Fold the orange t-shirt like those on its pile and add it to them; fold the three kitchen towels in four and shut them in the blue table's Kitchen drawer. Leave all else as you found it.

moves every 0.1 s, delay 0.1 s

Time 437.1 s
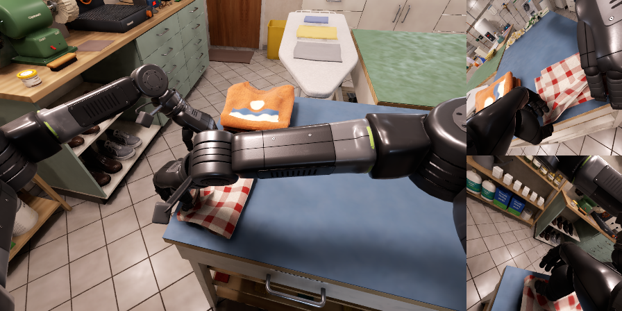C546 R464608318496600502415496553027t515525624i521567625m504567625r487568621l472570609e564548294 L474609358496600500400496507025t515473624i521433626m504433626r487432622l472430609e399564308 E514540

R495481500499500497500e492501501 L495480501500500497500i500499500r500499500l500499500
R496478500498501497500t500499500r500501500l500502500e493501501 L496477500500500496500t500502500i500498500m500498500r500498500l500498500
R500477499499505499500i500501500m500501500r500501500l500501500e495498501 L498478500500497497500
R505478499501510500500i500501500m500501500r500501500l500501500 L500480499500494498500
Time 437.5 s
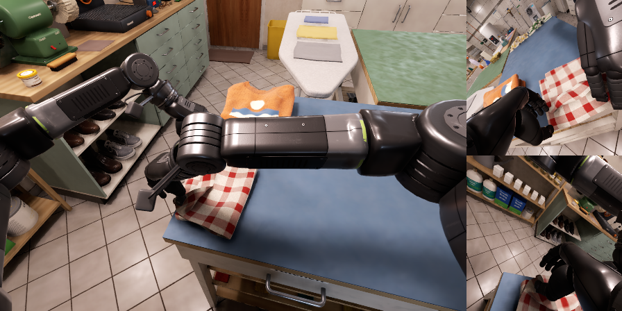C546 R463601318500600500417500555028t515525624i521569625m504569625r487569622l472571609e562548294 L473601359501600500400501506029t515475624i521431626m504431626r487430622l472429609e397562307 E514540

R511480497502513501500t500499500r500501500l500501500 L502481500500492499500
R515480496502514501500t500498500i500501500m500501500r500502500 L502480501500491498500t500501500i500499500m500499500r500499500l500499500
R520480496501514501500m500501500r500501500l500501500 L503482501500491498500
R524481495501514501500i500502500m500502500r500501500l500502500 L503483502500491498500t500502500i500498500m500498500r500498500l500498500e497491498
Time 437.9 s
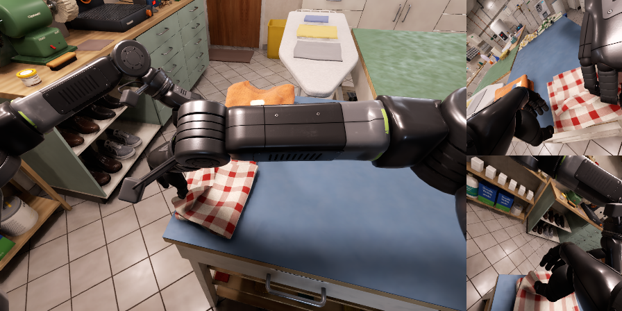C546 R468593317499600503428497569031t515523624i521570625m504570625r487571622l472572609e565542293 L473594359503600500400503494031t514476624i521430626m504430626r487429622l472428609e395560306 E514540

R530481495501513501500i500501500m500501500 L503483503501492499500
R534481493501513501500t500499500i500501500m500501500r500501500 L503483504501492499500t501502500
R539481492501513501500i500501500 L505483504500491498500
R542481492501514501500t500498500m500501500r500502500l500501500e532485487 L505483505500491498500i500499500m500499500r500499500l500499500
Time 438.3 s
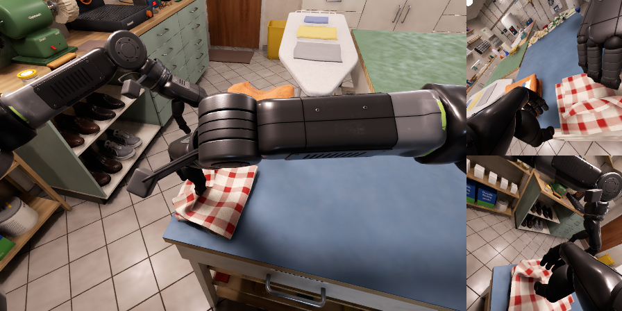C546 R480587316497600504442495581033t515523624i521571625m504571625r487572622l472574609e576538290 L474588361505600501402505483034t515478624i521429626m504429626r487428622l472426609e395557306 E514540

R547481491501514501500i500501500m500501500e537484483 L506484505500491498500t500501500
R547482491501513501500 L506485505501492499500
R533488493501508500500 L505490503501495499500
R515495496
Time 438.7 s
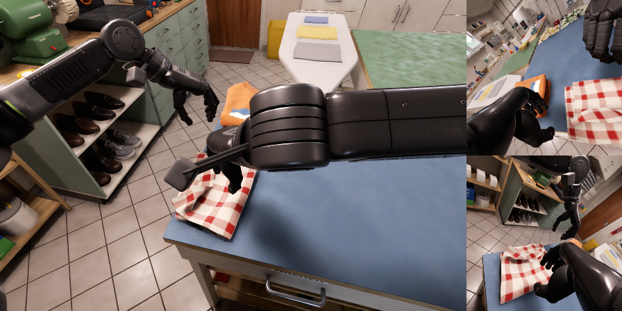C546 R496580313497600507456492590036t515521624i521572625m504572625r487573622l472575609e589533284 L476583364507600502404507473036t515478624i521428626m504428626r487427622l472426609e395555306 E514540

hold
hold
hold
R517498499500503500500 L505497489500495500500
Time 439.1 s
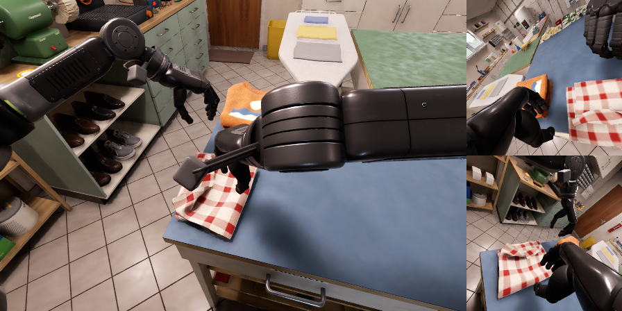C546 R497580313497600507456493590036t515521624i521572625m504572625r487573622l472575609e589533284 L476583364507600502404507473036t515478624i521428626m504428626r487427622l472426609e396556306 E514540

R533498500501505501500i500501500m500501500l500501500 L510495480500489499500t500501500m500499500l500499500
R544497500502507501500 L512494474501486499500
R543497500502507501500t500499500r500501500 L513494474501486499500i500499500r500499500
R543497500501507500500 L512495475501486499500
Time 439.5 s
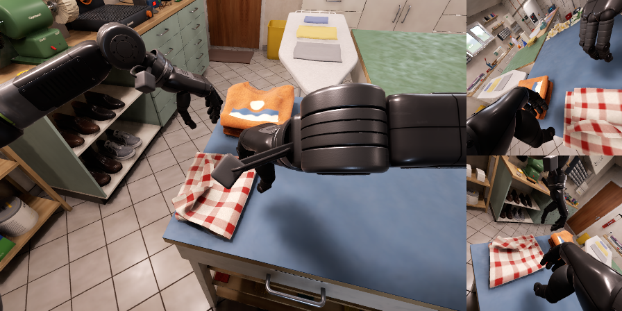C546 R511580314497600509464491593037t515521624i521573625m504573625r487573622l472575609e601535277 L480582356508600504410509458037t515479624i521428626m504427626r487427622l472425609e391554303 E514540

R542498501501506500500e531503474 L511496476501486498500
R542498501501506500500e530502472 L511496476501486498500
R542497501501507500500i500501500m500501500l500501500 L512495475501486499500t500501500l500499500
R542497500501507500500 L512495475501486499500
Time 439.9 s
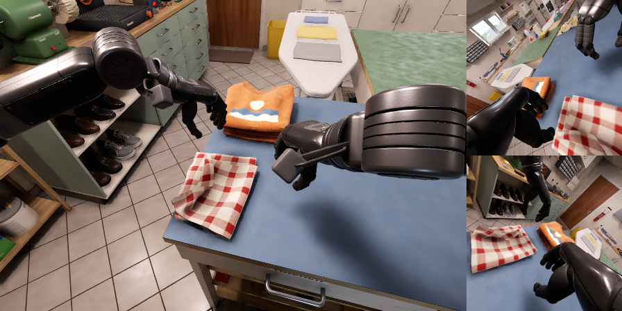C546 R527579314497599510472489595038t515520624i521573625m504573625r487574622l472576609e613536266 L484580347509599507420511442037t515479624i521427626m504427626r487426622l472425609e389553301 E514540

R543497500502507500500t500499500 L512495475500486499500i500499500m500499500r500499500e503490502
R542498500502506500500 L512495475500486499500e507491505
R542498501502506500500r500501500 L512495475500486499500t500501500e508492507
R542498501501507500500 L512496475501486499500
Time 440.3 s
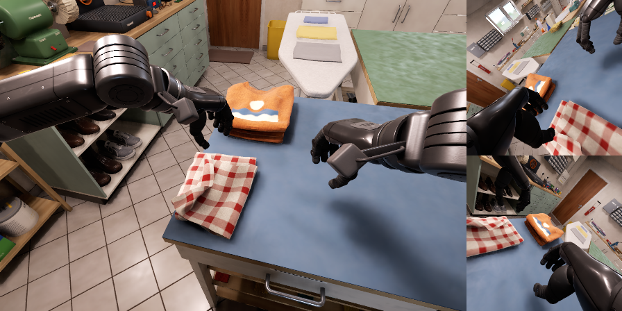C546 R543578315498599513480487597039t515520624i521574625m504574625r487574622l472576609e622539254 L488579338509599510432513428039t515480624i521426626m504426626r487425622l472424609e391550303 E514540

R540498501501507501500 L511496477501487499500
R526497500 L507496484501492499500
R511498499
L499499498
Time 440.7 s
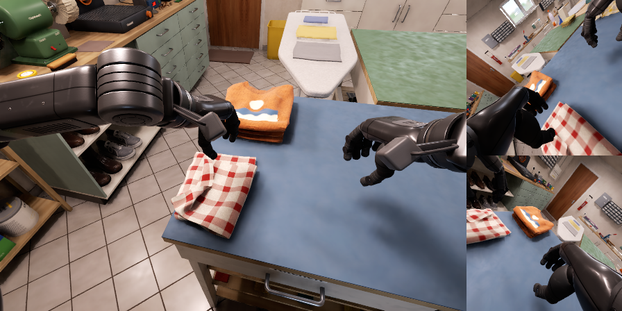C546 R554578316498599514486486598039t515520624i521574625m504574625r487575622l472576609e627542245 L491578332509599512442515420040t515481624i521426626m504426626r487425622l472424609e394548306 E514540

hold
hold
hold
E499500
E485500
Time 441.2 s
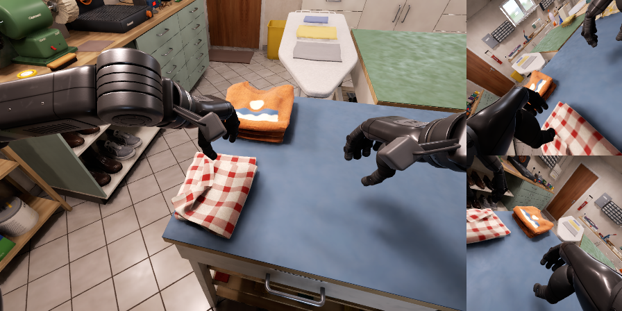C546 R554578316498599514486486598039t515520624i521574625m504574625r487575622l472576609e627542245 L491578332508599512442514420040t515481624i521426626m504426626r487425622l472424609e394548305 E514540

L500499499 E460499
E427497
E395496
E367495
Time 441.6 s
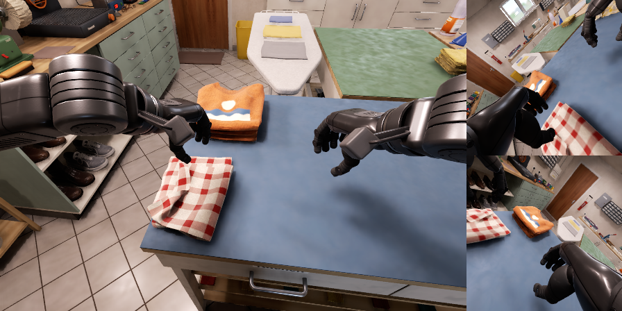C546 R532578326495599513464486592039t515520624i521574625m504574625r487575622l472576609e620542274 L468578327506599513461514409040t515481624i521426626m504426626r487425622l472424609e379548279 E501540

E348494
E339494
E342494
E355495
